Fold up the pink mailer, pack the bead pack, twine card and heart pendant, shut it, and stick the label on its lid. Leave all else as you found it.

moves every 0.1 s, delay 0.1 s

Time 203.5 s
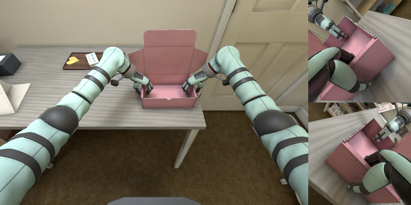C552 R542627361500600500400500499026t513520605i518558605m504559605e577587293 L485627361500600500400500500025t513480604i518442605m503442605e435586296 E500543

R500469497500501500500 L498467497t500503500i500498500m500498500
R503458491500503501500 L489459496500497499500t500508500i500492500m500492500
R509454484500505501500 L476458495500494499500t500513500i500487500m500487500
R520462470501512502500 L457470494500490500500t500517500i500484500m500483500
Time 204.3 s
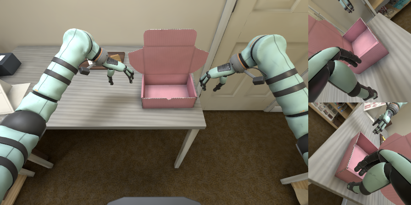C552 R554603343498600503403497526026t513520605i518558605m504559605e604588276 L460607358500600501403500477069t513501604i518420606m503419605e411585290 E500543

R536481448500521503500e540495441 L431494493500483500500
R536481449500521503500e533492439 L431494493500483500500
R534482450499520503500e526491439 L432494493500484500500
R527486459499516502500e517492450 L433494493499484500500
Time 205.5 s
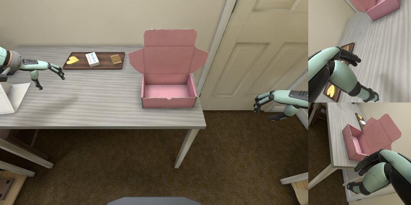C552 R579590307494600506429492569026t513520605i518558605m504559605e627585233 L397602352500600500429500430073t512504604i518418606m503418605e382581269 E500543

B505504496
B513511489
B523518481
B532525474
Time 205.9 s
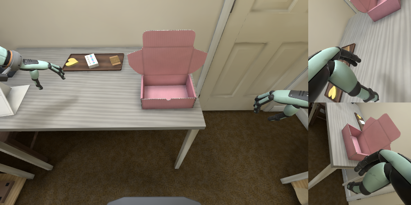C552 R579590308494600506429491569026t513520605i518558605m504559605e625585235 L396601353499600501429500430073t512504604i518418606m503418605e380581271 E500543

B539531468
B545535463
B548537460
B549537460
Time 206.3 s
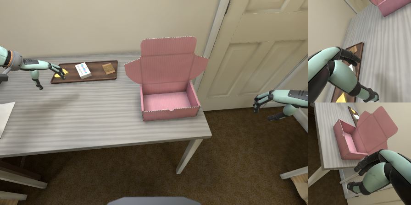C552 R580590308494600506429492569026t513520605i518558605m504559605e625585234 L397602353500600500429500430073t512504604i518418606m503418605e381581274 E500543

B548536461
B544534464
B538530469
B530524475
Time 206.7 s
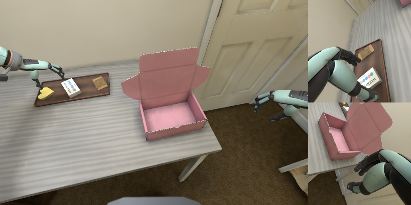C552 R580590307495600506429492570026t513520605i518558605m504559605e627585232 L397602352500600500429500430073t512504604i518418606m503418605e382581268 E500543

B521517482
B511509490
hold
hold
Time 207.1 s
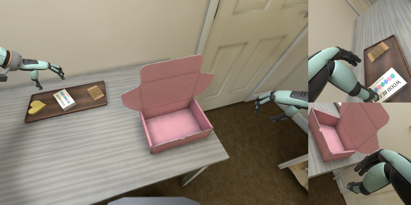C553 R580590306495600506429492570026t513520605i518558605m504559605e628585231 L397602351500600500428500430073t512504604i518418606m503418605e382581267 E500543

hold
hold
hold
hold
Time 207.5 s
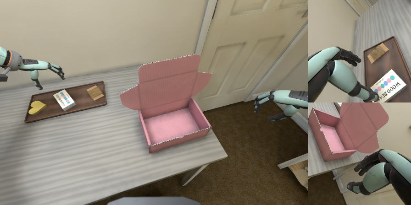C552 R579590307494600506429492569026t513520605i518558605m504559605e627585234 L397602352500600500429500430073t512504604i518418606m503418605e382581270 E500543

hold
hold
hold
hold
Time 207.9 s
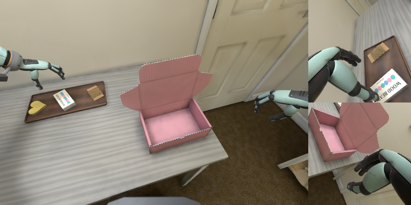C552 R580590307494600506429492569026t513520605i518558605m504559605e627585233 L397602352500600500429500430073t512504604i518418606m503418605e382581269 E500543

L498514501
L496530502
L495538502500499500500
L494541502
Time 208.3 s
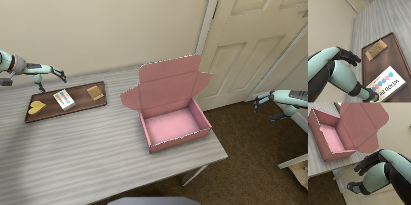C552 R580590307494600506429492569026t513520605i518558605m504559605e627585233 L396611353500600500429500430073t513504604i518418606m503418605e384586269 E500543

L496537501
L498530500
L499524499
L500519499
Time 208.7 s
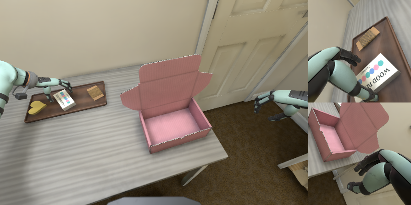C552 R580590307494600506429492569026t513520605i518558605m504559605e627585233 L394625354500600500429500429073t513504604i518418606m503418605e387590268 E500543

L500510499
hold
L500499499
Lt500497500i500502500m500503500
L500498499t500491500i500507500m500508500
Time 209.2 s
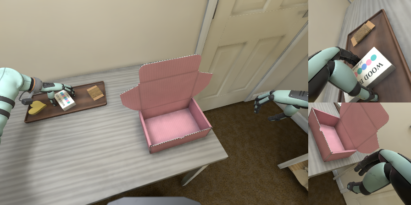C552 R580590307494600506429492569026t513520605i518558605m504559605e627585233 L394631354500600500429500429073t513504604i518418606m503418605e388592268 E500543

Lt500487500i500511500m500512500
Lt500488500i500511500m500512500
Lt500498500i500499500m500501500
Lt500495500i500501500m500500499
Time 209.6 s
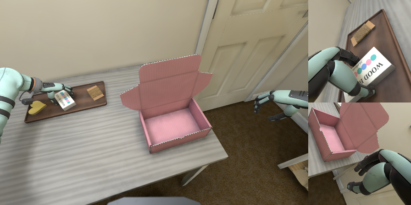C552 R580590307494600506429492569026t513520605i518558605m504559605e627585233 L394631354500600500429500429052t513493604i518428606m503428605e388592268 E500543

Lt500489500i500504500m500502500
Lt501487499i500507499m500504499
Li500507500m500505500
Lt501487498i500509499m500507499
Lm500508499
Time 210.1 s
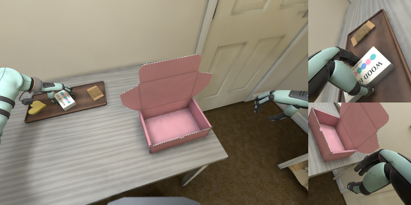C552 R580590307494600506429492569026t513520605i518558605m504559605e627585233 L394631354500600500429500429050t513491605i518428605m503428605e388592268 E500543

hold
Lt500486499
hold
hold
hold
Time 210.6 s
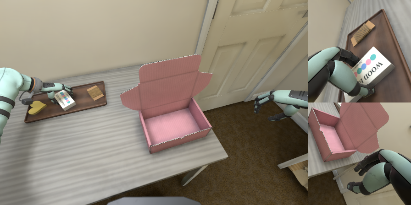C552 R580590307494600506429492569026t513520605i518558605m504559605e627585233 L394631354500600500429500429050t513492604i518429605m503429605e388592268 E500543

L500482499
L500464499
L501452499
L504447496
